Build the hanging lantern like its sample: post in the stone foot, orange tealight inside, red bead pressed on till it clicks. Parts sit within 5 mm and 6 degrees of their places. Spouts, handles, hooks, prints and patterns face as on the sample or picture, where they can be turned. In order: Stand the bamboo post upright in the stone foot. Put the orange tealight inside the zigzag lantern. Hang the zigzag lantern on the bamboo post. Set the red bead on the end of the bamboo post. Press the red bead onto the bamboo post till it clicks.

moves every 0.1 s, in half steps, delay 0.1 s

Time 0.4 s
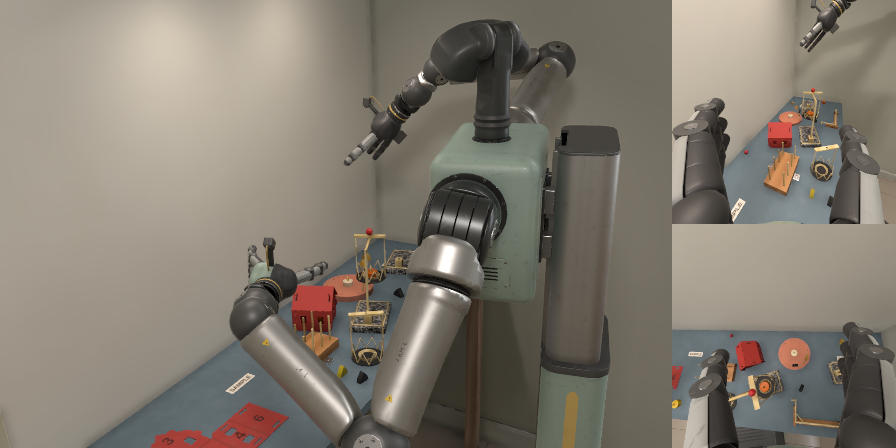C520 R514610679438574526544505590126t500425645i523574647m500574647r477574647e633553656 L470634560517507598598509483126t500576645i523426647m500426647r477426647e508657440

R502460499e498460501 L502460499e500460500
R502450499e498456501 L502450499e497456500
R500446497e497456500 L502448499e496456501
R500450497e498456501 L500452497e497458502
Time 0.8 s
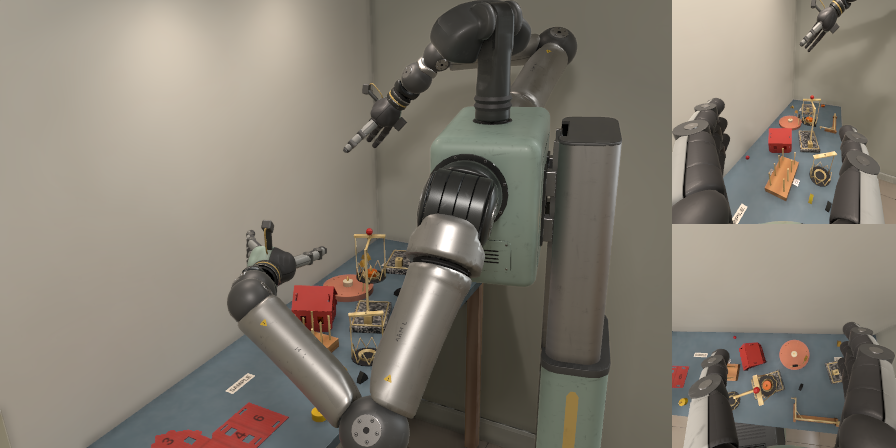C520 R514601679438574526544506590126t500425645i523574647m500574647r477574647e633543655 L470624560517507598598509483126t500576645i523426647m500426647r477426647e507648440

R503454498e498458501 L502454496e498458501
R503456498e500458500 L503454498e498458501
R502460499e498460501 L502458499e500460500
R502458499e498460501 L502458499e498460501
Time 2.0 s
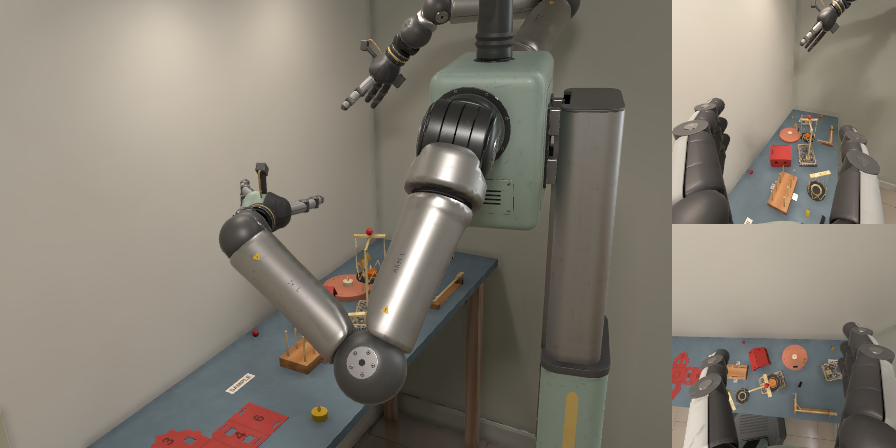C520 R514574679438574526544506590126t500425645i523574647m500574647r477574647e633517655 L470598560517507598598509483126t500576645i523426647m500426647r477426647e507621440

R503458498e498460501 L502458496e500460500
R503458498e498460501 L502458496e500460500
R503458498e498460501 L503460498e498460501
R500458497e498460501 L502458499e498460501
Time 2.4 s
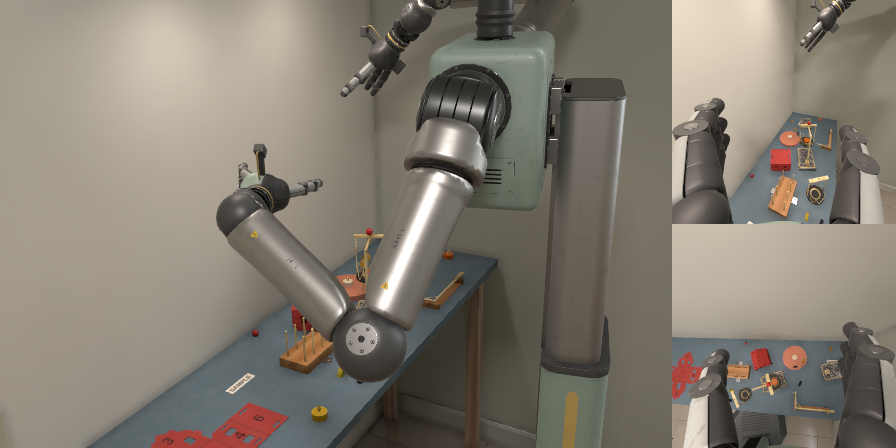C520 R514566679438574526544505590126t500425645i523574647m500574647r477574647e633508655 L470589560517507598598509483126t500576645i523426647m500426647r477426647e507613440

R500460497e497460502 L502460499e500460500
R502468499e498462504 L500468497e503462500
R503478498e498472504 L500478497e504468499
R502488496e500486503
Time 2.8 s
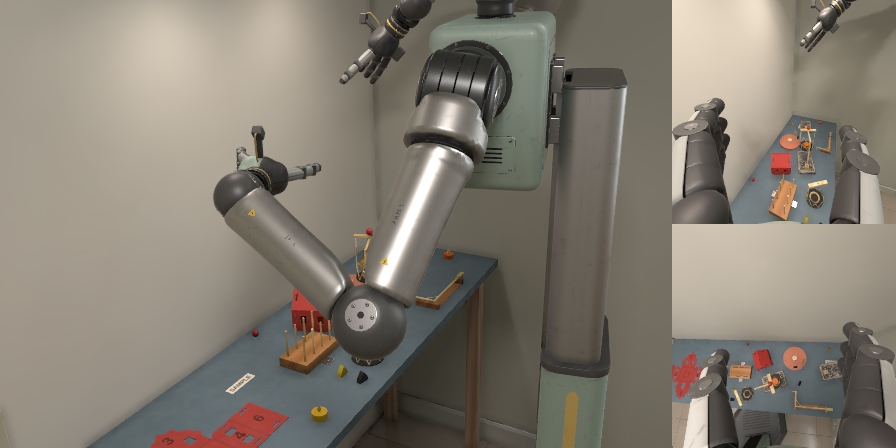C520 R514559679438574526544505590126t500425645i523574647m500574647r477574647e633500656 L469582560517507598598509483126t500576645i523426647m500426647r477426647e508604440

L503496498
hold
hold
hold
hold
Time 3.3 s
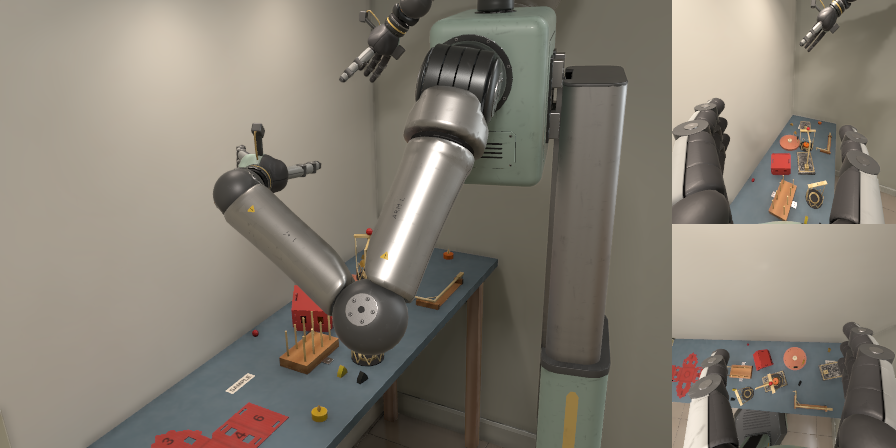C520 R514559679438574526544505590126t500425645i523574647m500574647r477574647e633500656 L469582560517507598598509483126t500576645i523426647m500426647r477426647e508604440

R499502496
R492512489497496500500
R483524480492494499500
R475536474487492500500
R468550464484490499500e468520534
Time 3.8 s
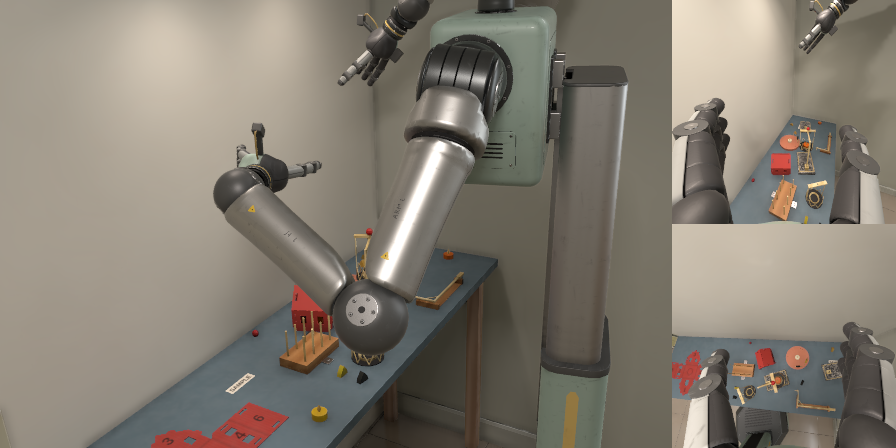C520 R510564675437575519540510591126t500425645i523574647m500574647r477574647e630502660 L470582560517507598598509483126t500576645i523426647m500426647r477426647e508604440

R466562455480488497500e461524537
R463572445476488498500e457534543
R461580435472488499500e451548547
R462588423467488500500e451560547
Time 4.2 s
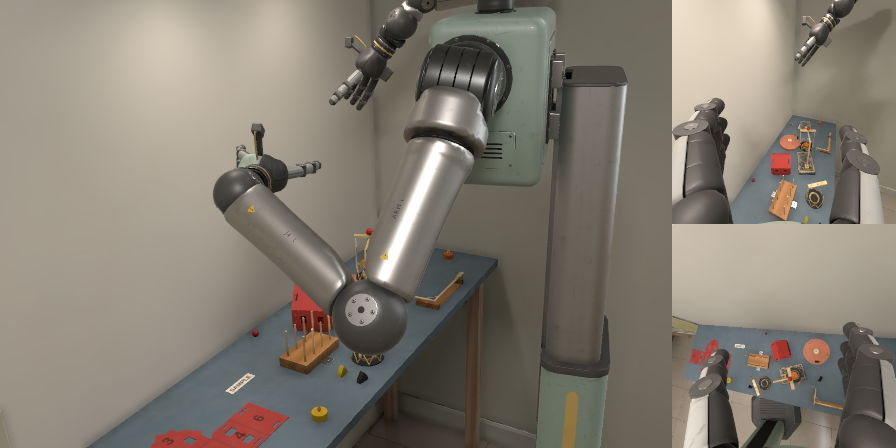C520 R501580663438578500533526591126t500425645i523574647m500574647r477574647e620510669 L469582560517507598598509483126t500576645i523426647m500426647r477426647e508604440

R468596414464488499500e451572545
R473600405460490497500e454586542
R481600399456494498500e460594533
R489600393453498498500e464604522
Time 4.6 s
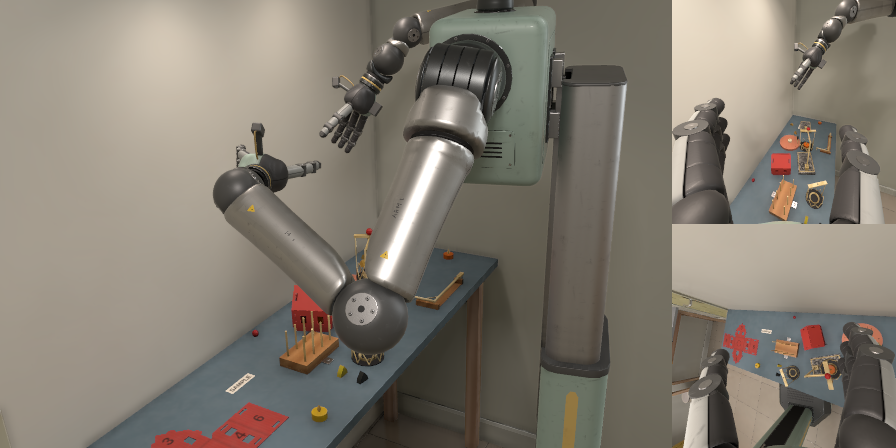C520 R496599645440576476527548584126t500425645i523574647m500574647r477574647e610527677 L469582560517507598598509483126t500576645i523426647m500426647r477426647e508604440

R497596387453500498500
R504590386453504498500
R511584389452508496500e494620489
R518580391451512495500e509626476
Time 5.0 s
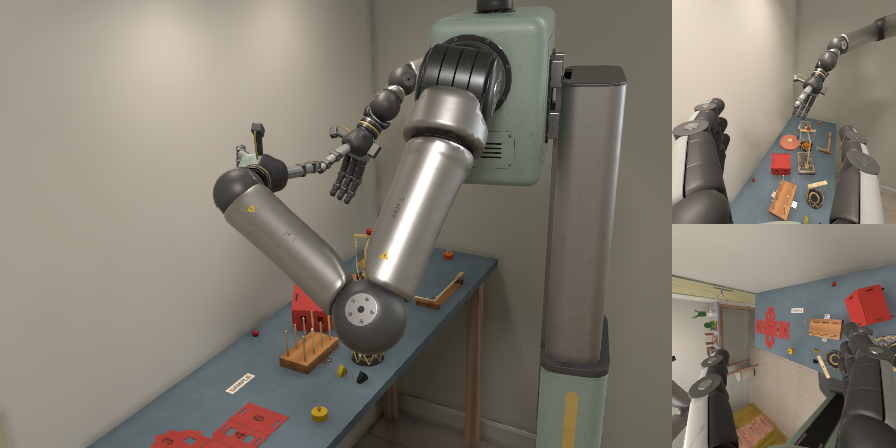C520 R495619621441564451530573561126t500425645i523574647m500574647r477574647e606552678 L469582560517507598598509483126t500576645i523426647m500426647r477426647e508604440

R523572397452516493500e519618463
R526564402454520492500e527610452
R528558408456522491500e536600445
R531552419460522490500e541588439
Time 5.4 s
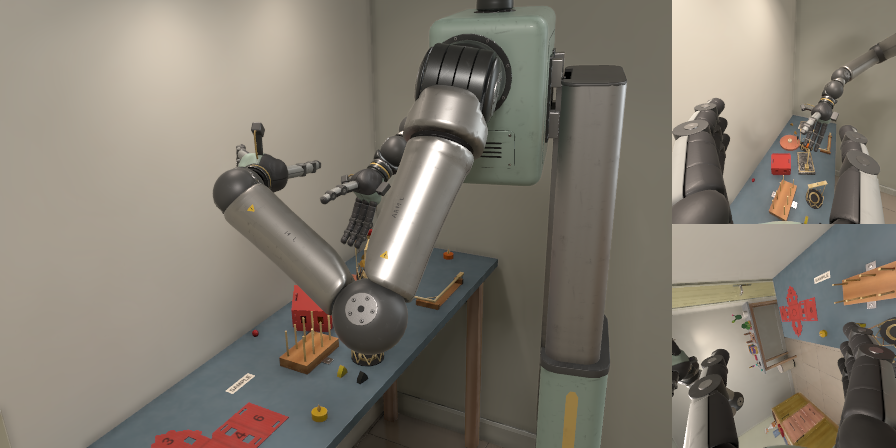C520 R500635596436546438541588523126t500425645i523574647m500574647r477574647e612575668 L470582560517507598598509483126t500576645i523426647m500426647r477426647e508604440

R533546427464524489500e547574432
R532540436469524489500e548562431
R531536444472524489500e547550432
R528532454474522489500e545540436
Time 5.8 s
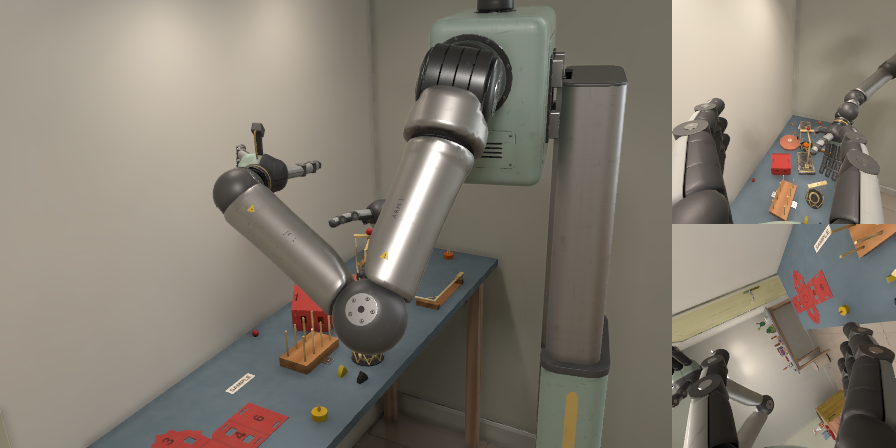C520 R506643583430537439549587496126t500425645i523574647m500574647r477574647e623589654 L470582560517507598598509483126t500576645i523426647m500426647r477426647e508604440

R527526462478520491500e541530441
R524522469483518490500e535520451
R521518474487516492500e529514458
R517512482491512494500e522510466
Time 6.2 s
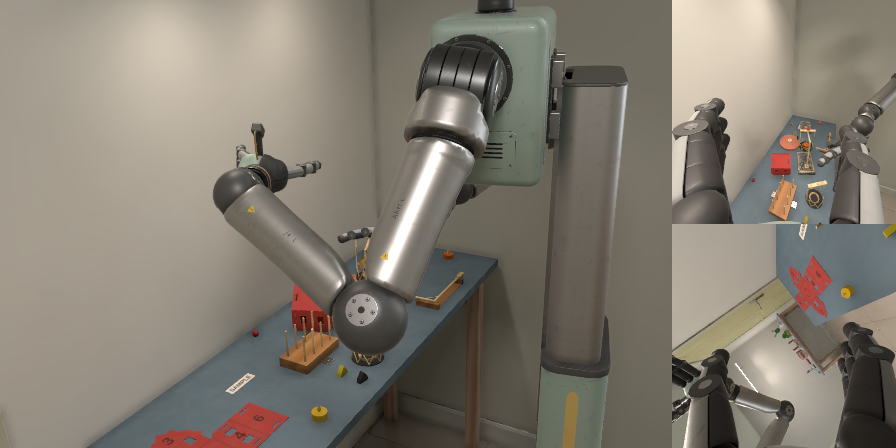C520 R511649575423533446553580474126t500425645i523574647m500574647r477574647e631594643 L469582560517507598598509483126t500576645i523426647m500426647r477426647e508604440

R513508488494506495500
R506504495496504498500
hold
R502498499500500500500
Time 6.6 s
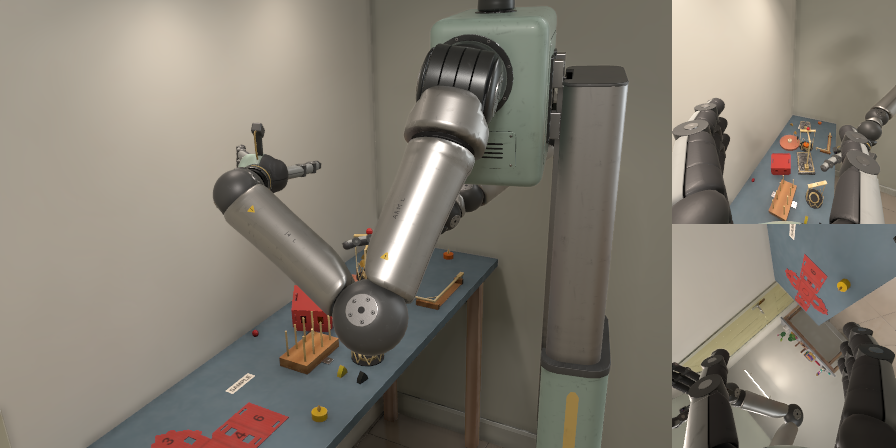C520 R512650574422533447554578469126t500425645i523574647m500574647r477574647e633595640 L469582560517507598598509483126t500576645i523426647m500426647r477426647e508604440

hold
hold
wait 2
R504498499
hold
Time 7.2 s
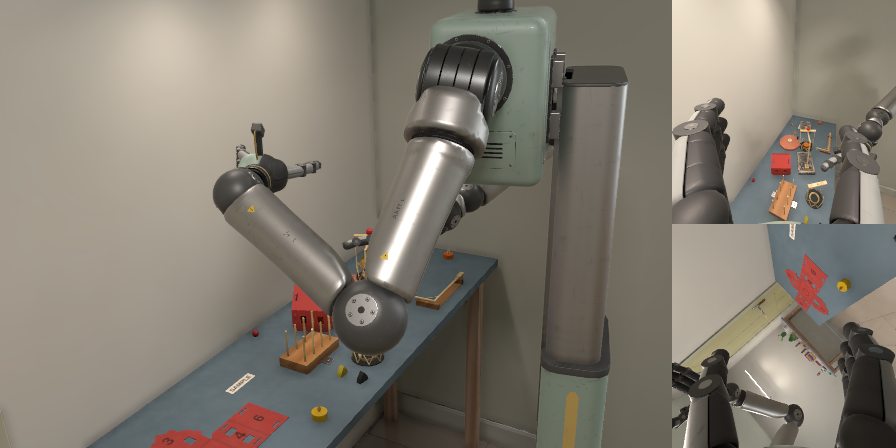C520 R513650574422533447554578469126t500425645i523574647m500574647r477574647e633595640 L469582560517507598598509483126t500576645i523426647m500426647r477426647e508604440

hold
hold
B500499499
B500496493
B499490483
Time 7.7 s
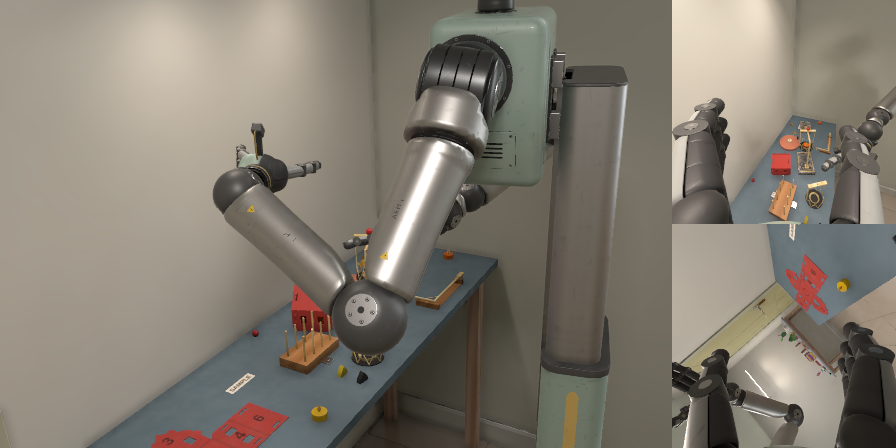C520 R513650574422533448554578469126t500425645i523574647m500574647r477574647e634595640 L470582561517506598598509482126t500576645i523426647m500426647r477426647e507604441

B498483473
B498477464
B498472455
B497468447
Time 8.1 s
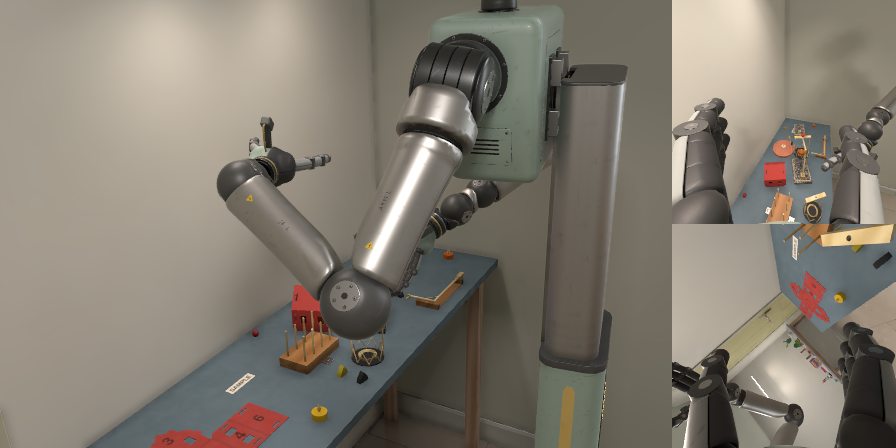C520 R522650590417533456550578463126t500425645i523574647m500574647r477574647e649594642 L477582581528507596596509472126t500576645i523426647m500426647r477426647e502604458

B496464440
B495460434
B494457429
B494454424
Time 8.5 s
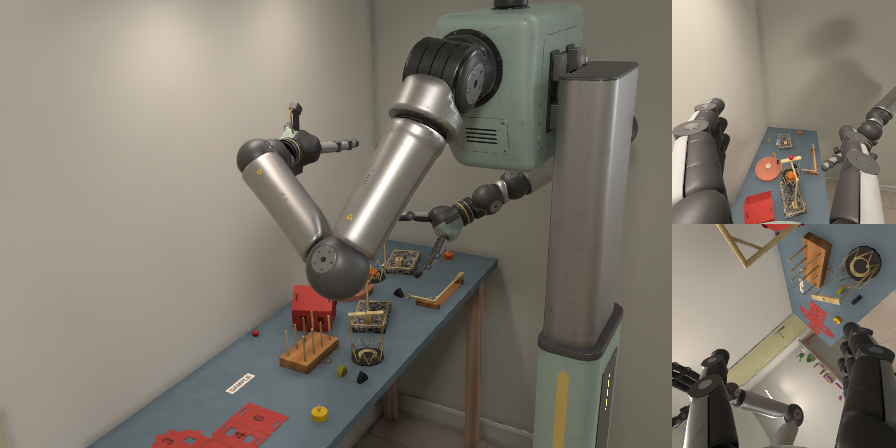C520 R542650615410533473543578454126t500425645i523574647m500574647r477574647e677595642 L496582615546506589588509454126t500576645i523426647m500426647r477426647e497604489

B494452420
B493451420
B493450419
B493451420
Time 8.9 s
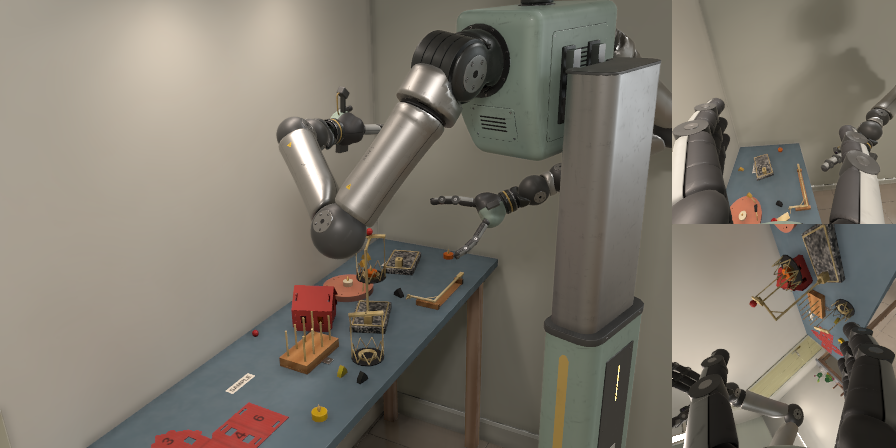C520 R578650643406533498529578444126t500425645i523574647m500574647r477574647e711595634 L534582655568507573573509432126t500576645i523426647m500426647r477426647e500604529

B494453421
B494455425
B495457429
B495461435
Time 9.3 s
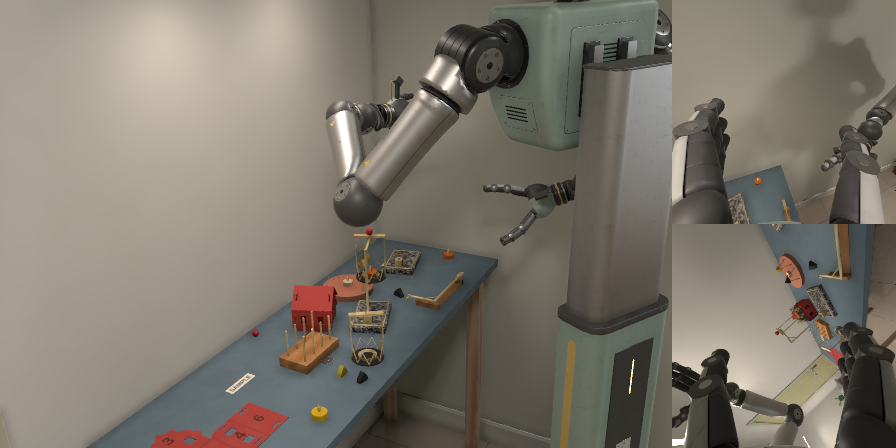C520 R609650657407533517517578440126t500425645i523574647m500574647r477574647e741594619 L568582677581507558558509419126t500576645i523426647m500426647r477426647e511604565

B496465442
B497469448
B498474457
B498479465
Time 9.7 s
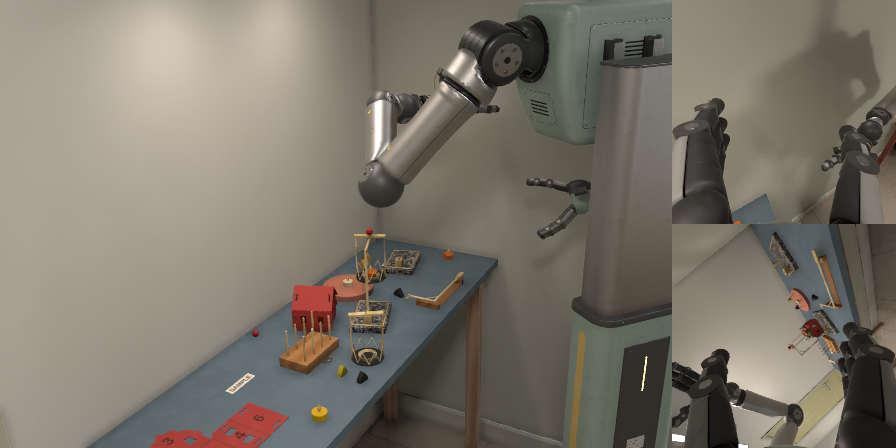C520 R634650663411533532507578438126t500425645i523574647m500574647r477574647e759595605 L598582690589507545544509411126t500576645i523426647m500426647r477426647e523604588

B498485475
B499491485
hold
L495500496
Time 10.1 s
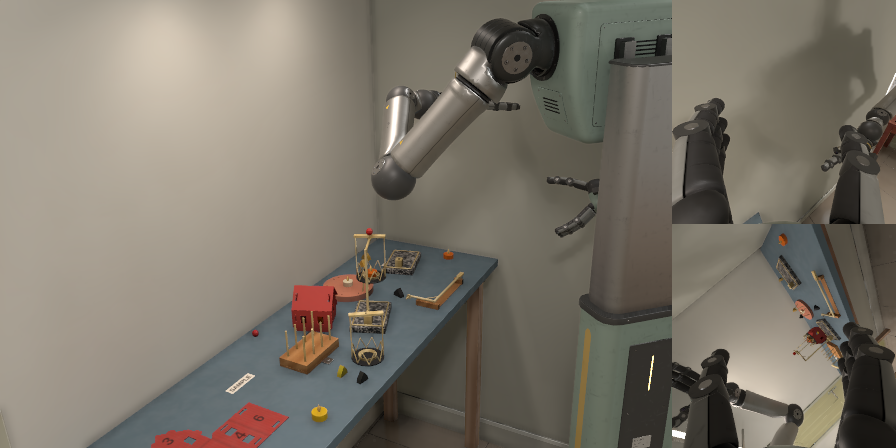C520 R643650664413533536504578438126t500425645i523574647m500574647r477574647e764595599 L608582692591507540539509408126t500576645i523426647m500426647r477426647e528604595

hold
hold
hold
hold
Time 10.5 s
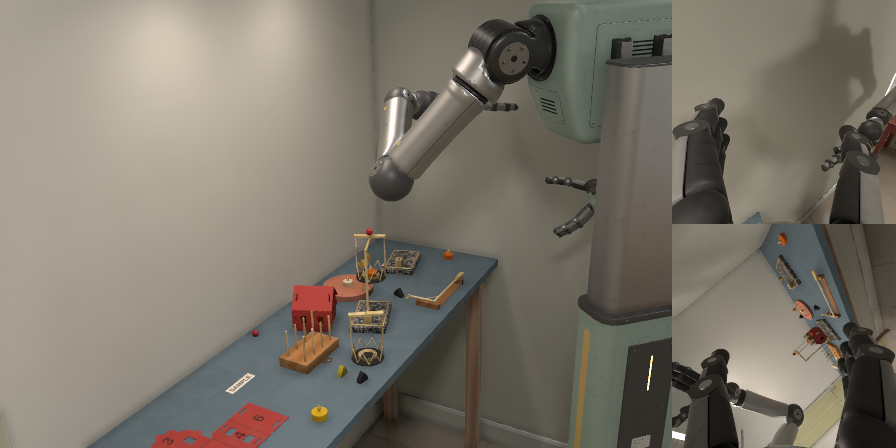C520 R642650664413533536504578438126t500425645i523574647m500574647r477574647e764595599 L607582692591507540539509409126t500576645i523426647m500426647r477426647e528604595

hold
hold
hold
hold
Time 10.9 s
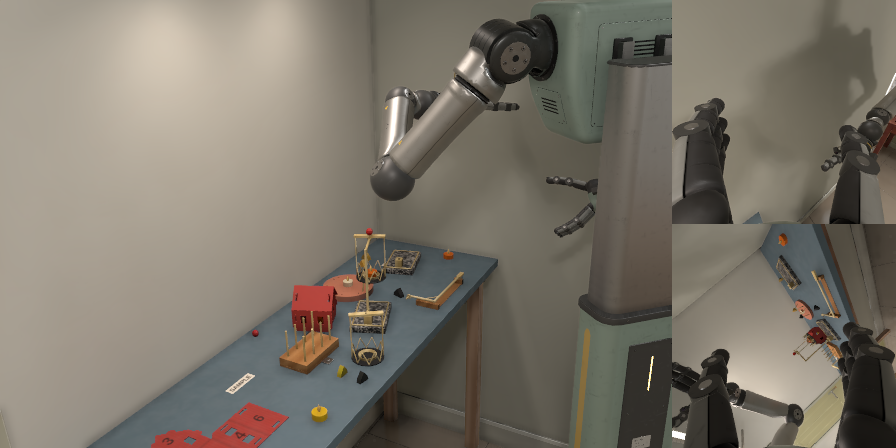C520 R642650664413533536504578438126t500425645i523574647m500574647r477574647e764595599 L607582692591507540539509409126t500576645i523426647m500426647r477426647e528604595

Li500495498r500495498
Li500485492r500485492
Li500481490r500481490
Li500478486r500478486
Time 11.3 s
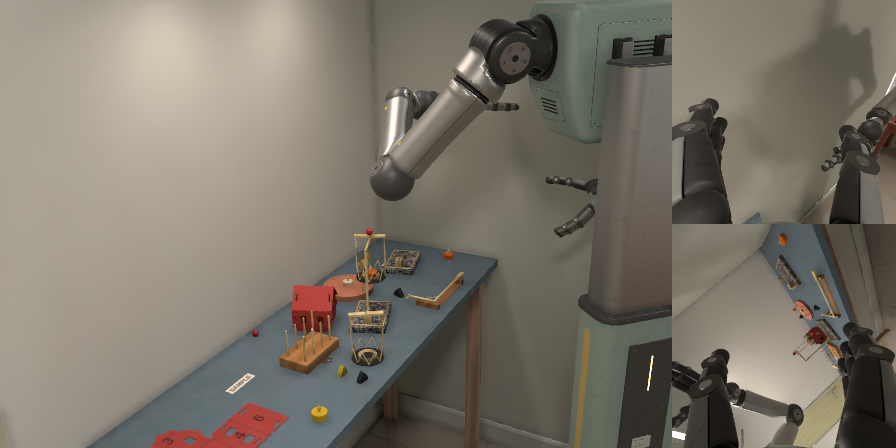C520 R642650664413533536504578438126t500425645i523574647m500574647r477574647e764595599 L607582692591507540539509409126t500576645i523414641m500426647r477414641e528604595

hold
Li500490492r500490492
hold
Li500498498r500498498
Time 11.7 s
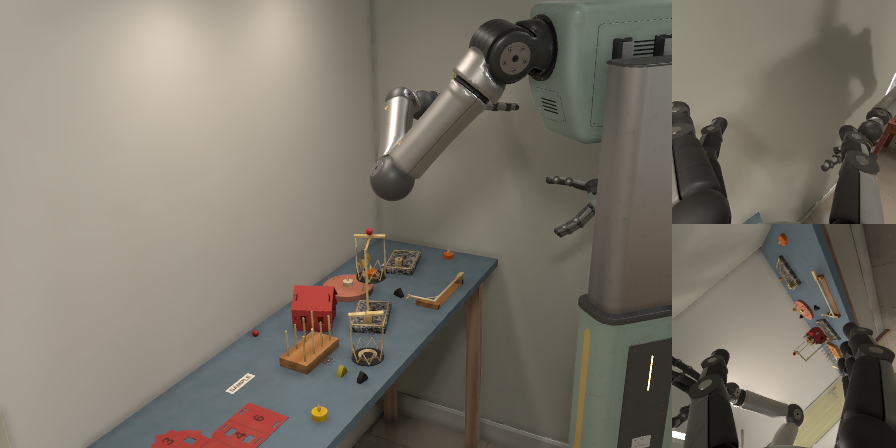C520 R642650664413533536504578438126t500425645i523574647m500574647r477574647e764595599 L607582692591507540539509409126t500576645i523398629m500426647r477398629e528604595

L500500497t500498500m500502500
L499506496498498501500t500494500m500506500
L498512494498496504500t500491500m500509500
L495522494499494506500t500490500m500510500
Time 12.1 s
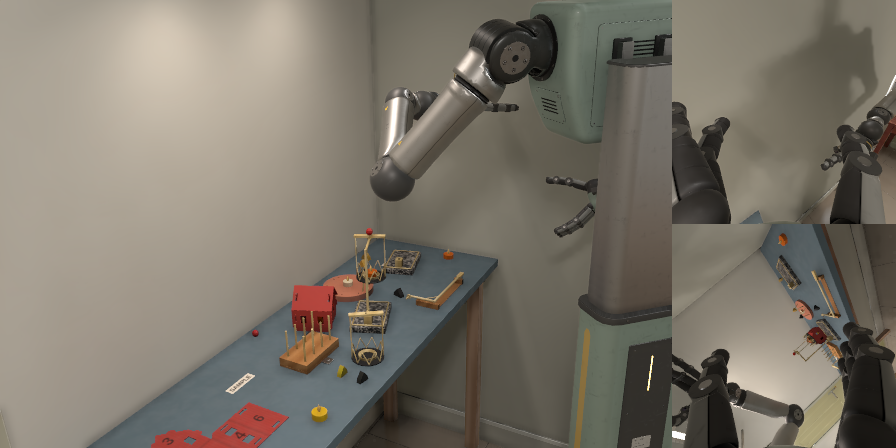C520 R642650664413533536504578438126t500425645i523574647m500574647r477574647e764595599 L607584692591508541541508409120t500570645i523398629m500432647r477398629e527604593

L495532494498492507500t500490500m500510500
L493544490493488510500t500492500m500510500
L489554488492486513500t500493500m500511500
L488562487492486516500t500494500m500511500
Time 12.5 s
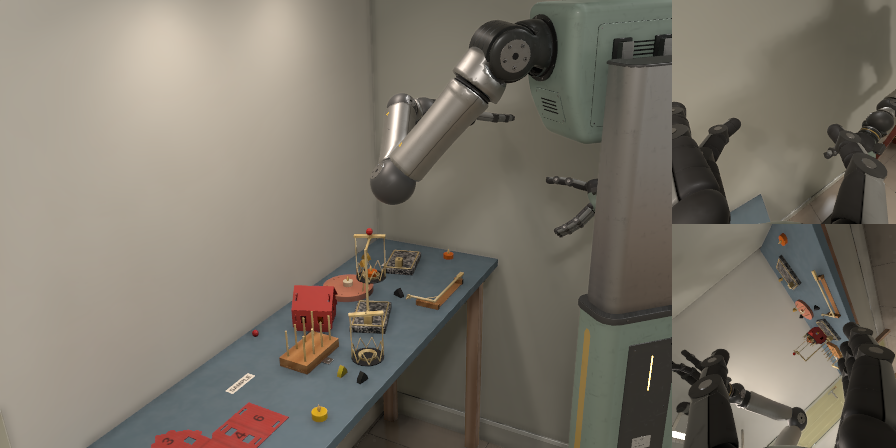C520 R642650664413533536504578438126t500425645i523574647m500574647r477574647e764595599 L604595691585518549548508413095t500559646i523398629m500447647r477398629e527604587

L486568488490484517500t500494499m500511500
L487568490490484517500t500493499m500511500
L487566490490484517500t500492499m500511500
L486566488490484517500t500492500m500512500
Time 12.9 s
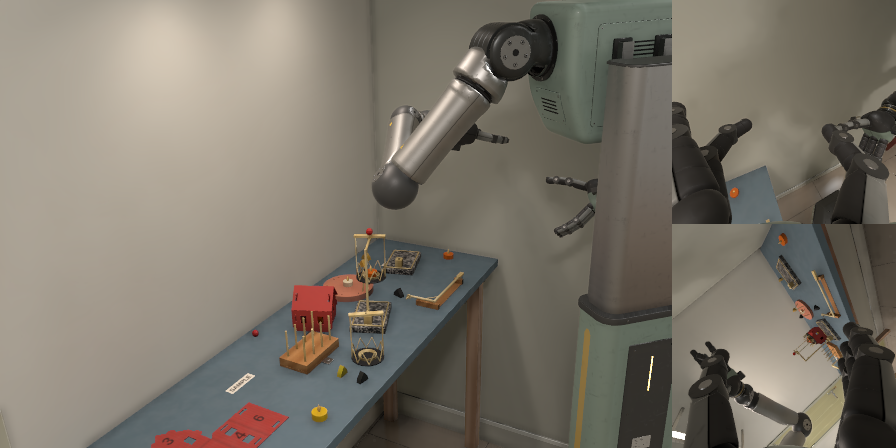C520 R642650664413533536504578438126t500425645i523574647m500574647r477574647e764595599 L602608689577530556556508418077t500552645i523398629m500458647r477398629e528604579

L485568486489484518500t500491500m500512500
L485568486489486518500t500491500m500512500
L484566489489486518500t500491500m500512500
L482566489489486518500t500491500m500512500
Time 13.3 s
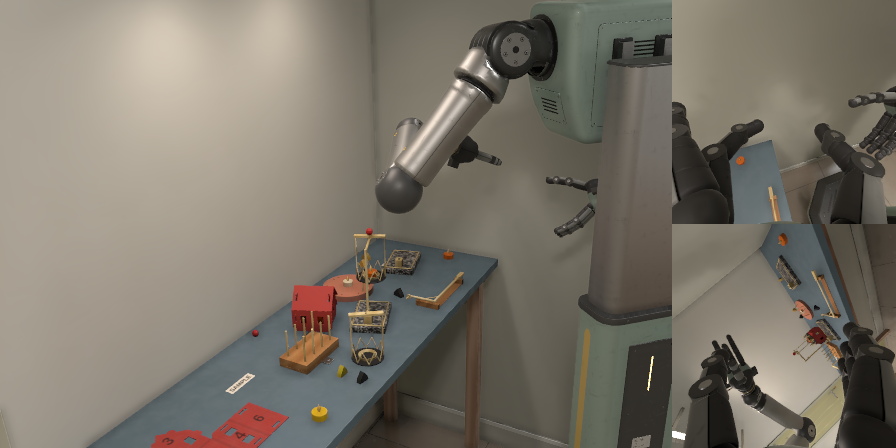C520 R642650664413533536504578438126t500425645i523574647m500574647r477574647e764595599 L598624687566544561564510424053t500543645i523398629m500472647r477398629e530604573

L482566489489486518500t500490500m500506500
L482566489487486520500t500489500m500505500
L482566486487488520500t500488500
L480564487490488520500t500488500
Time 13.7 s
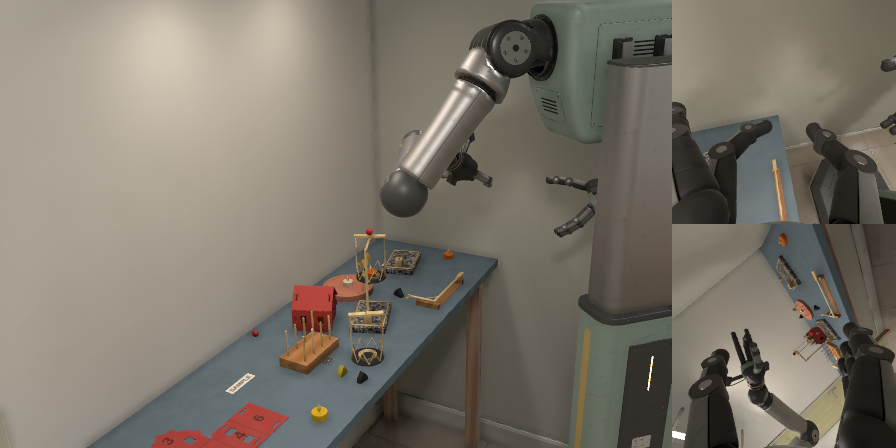C520 R642650664413533536504578438126t500425645i523574647m500574647r477574647e764595599 L593639685552558562570513429035t500532645i523398629m500480647r477398629e532605570

L479566486487488520500t500494500m500502500
L481566484487488520500t500492497i500502502m500514495r500502502
L482564486489488518500t500498500i500499500m500501500r500499500
L479566486487488520500t500496500
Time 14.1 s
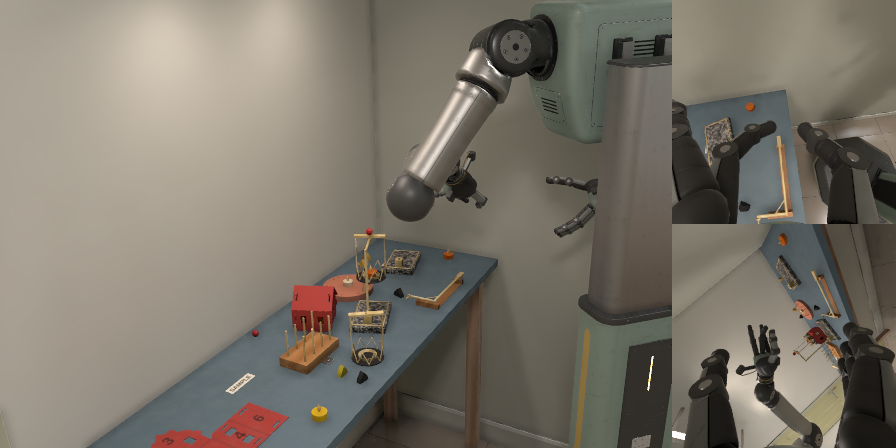C520 R642650664413533536504578438126t500425645i523574647m500574647r477574647e764595599 L589653683538570561574517435018t500523644i523398629m500488645r477398629e536607567

L479564486487488520500t500494499i500502502m500505498r500502502
L479564486488488521500t500497500i500500499m500497500r500500499
L480566483488488521500i500499499m500496501r500499499
L481566484487488520500m500494502
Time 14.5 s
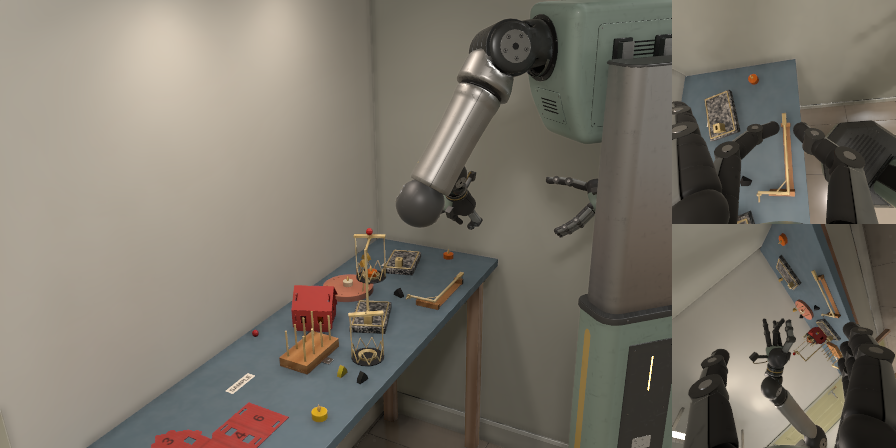C520 R642650664413533536504578438126t500425645i523574647m500574647r477574647e764595599 L584668680521580556576522439018t500520644i523400631m500484646r477400631e541610566

L481564484489488518500i500496497r500496497
L482566486489488518500i500497497r500497497
L482568486487486520500i500499499r500499499
L484566489487486520500
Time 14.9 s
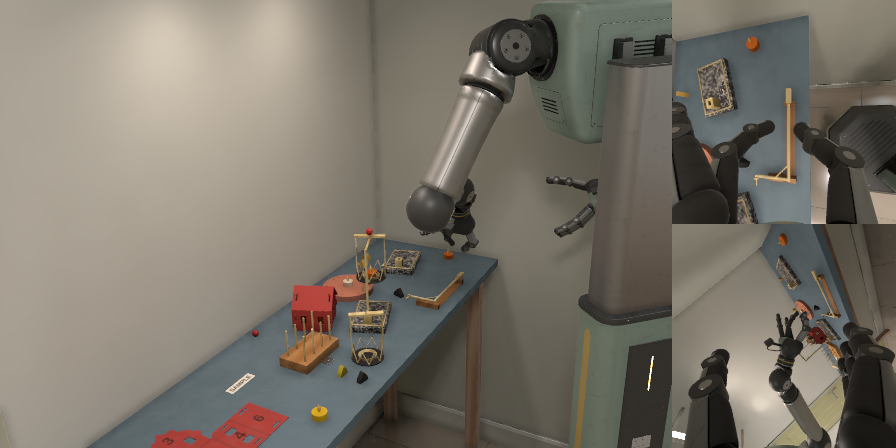C520 R642650664413533536504578438126t500425645i523574647m500574647r477574647e764595599 L579683677505587549579527444021t500520644i523397629m500482647r477397629e546613566

L486566491489488518500
L486564495490488517500
L489562498490490517500
L494550502494494512500
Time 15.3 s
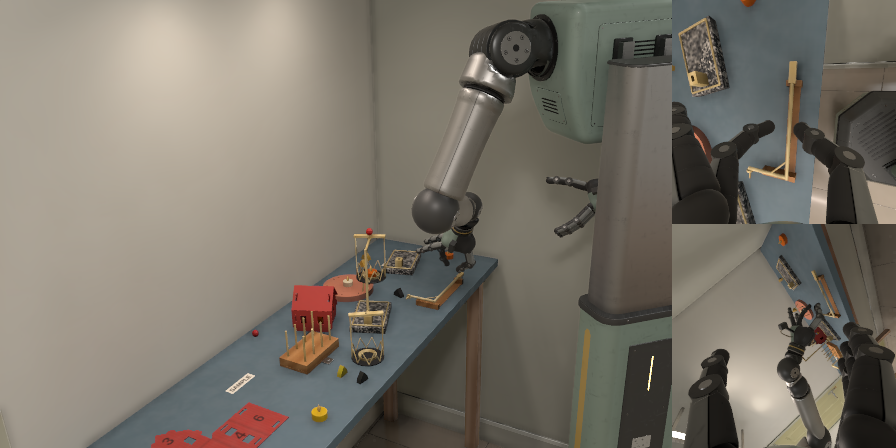C520 R642650664413533536504578438126t500425645i523574647m500574647r477574647e764595599 L576699676488590541579533449021t500520644i523398629m500482647r477398629e549616573

L498536504496496505500
L500524503
L498514501
hold
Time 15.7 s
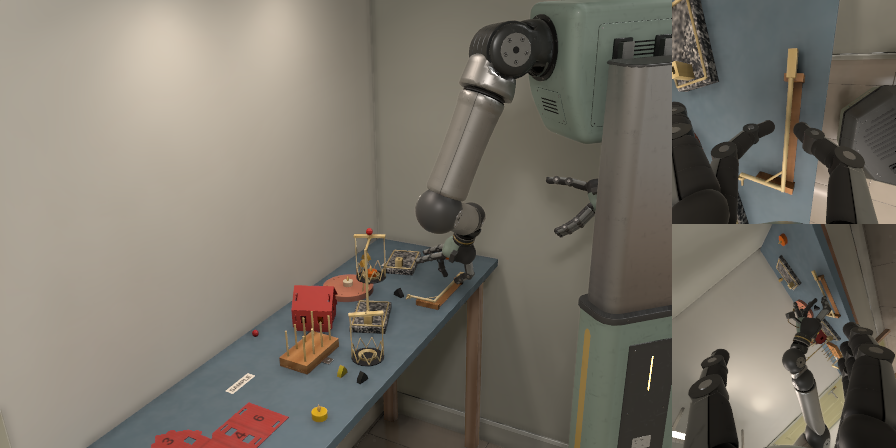C520 R642650664413533536504578438126t500425645i523574647m500574647r477574647e764595599 L576704677487591540579534449021t500520644i523398629m500482647r477398629e551618576

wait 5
L500498497
hold
hold
L499500498
L498506501
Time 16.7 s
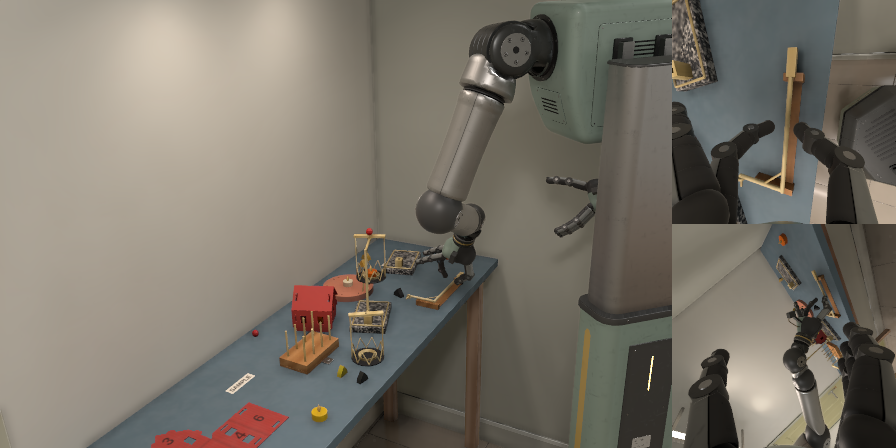C520 R642650664413533536504578438126t500425645i523574647m500574647r477574647e764595599 L576704677487591540579534449021t500520644i523398629m500482647r477398629e551618576

L498512501503500500500
L500518503
L500522503e502502513
L500518503
